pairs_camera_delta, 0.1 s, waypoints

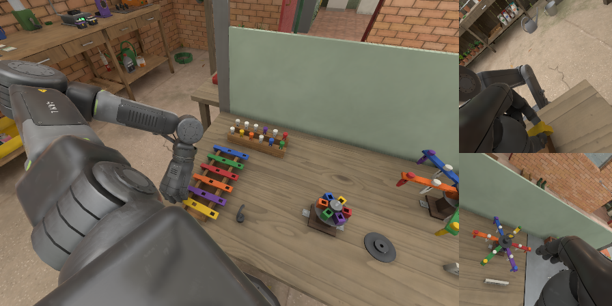R 495 38 61, 2 66 75, 71 -54 45, 96, tips 15 -12 123, 21 106 124, 4 106 125, -13 107 122, -28 104 102. L -161 132 579, 1 66 75, 41 -69 60, 2, tips 15 -34 124, 16 -60 125, 6 -44 70, -10 -40 62, -21 -40 56. Base. Head 45 48. Camera 589, -2 -66 -75

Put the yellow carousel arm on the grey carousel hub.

R: position x=+1 y=+0 z=+0 rotation rx=+0.0 ry=-0.3 rz=+0.2 | L: position x=+4 y=-27 z=-33 grip=-2 thumb thumb_x=+2 thumb_y=-20 thumb_z=-7 index index_x=+3 index_y=+18 index_z=-7 middle middle_x=+0 middle_y=+0 middle_z=-3 ring ring_x=+0 ring_y=+0 ring_z=-3 little little_x=+0 little_y=-1 little_z=-2 | head pan=-1.0 tilt=-0.2
